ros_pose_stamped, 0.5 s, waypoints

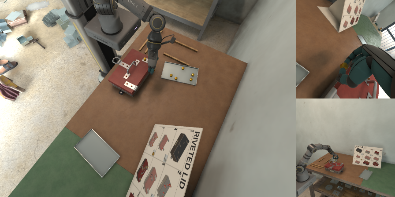R 498 -204 100, 1 -2 -100, 26 -97 2, 6, tips 15 25 90, 15 50 92, 6 37 59. Base. Camera 677 -536 702, -19 29 -94, 86 52 -1
pose: {position: {x: 0.4980, y: -0.2043, z: 0.1002}, orientation: {x: 0.992, y: 0.130, z: 0.005, w: 0.008}}
gripper: {position: 0.0057}
thumb: {thumb_x: 0.0153, thumb_y: 0.0253, thumb_z: 0.0904}
index: {index_x: 0.0150, index_y: 0.0505, index_z: 0.0920}
middle: {middle_x: 0.0056, middle_y: 0.0368, middle_z: 0.0586}
base: {forward: 0.0000, left: 0.0000, turn_left: 0.000}

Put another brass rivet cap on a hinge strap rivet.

pose: {position: {x: 0.4460, y: -0.3213, z: 0.1023}, orientation: {x: 0.999, y: 0.045, z: 0.000, w: 0.009}}
gripper: {position: 0.0048}
thumb: {thumb_x: 0.0154, thumb_y: 0.0259, thumb_z: 0.0901}
index: {index_x: 0.0151, index_y: 0.0489, index_z: 0.0906}
middle: {middle_x: 0.0055, middle_y: 0.0368, middle_z: 0.0591}
